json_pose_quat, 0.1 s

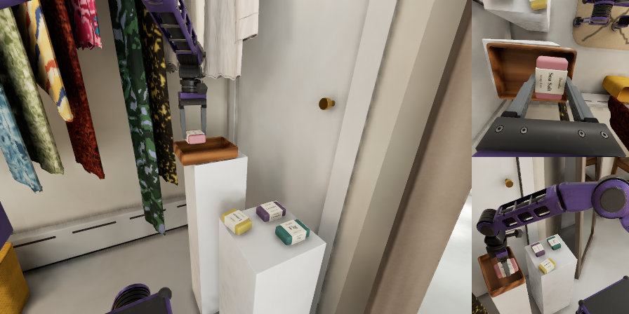R 467 443 872, 0 -1 -100, -100 2 0, 54. Camera 280 -227 1070, 43 82 -38, 89 -45 3
{"arm": {"position": [0.467, 0.443, 0.872], "rotation": [0.005, 0.701, -0.713, 0.002], "gripper": 0.054}}

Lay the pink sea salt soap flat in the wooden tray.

{"arm": {"position": [0.467, 0.445, 0.869], "rotation": [0.001, 0.706, -0.708, 0.001], "gripper": 0.045}}
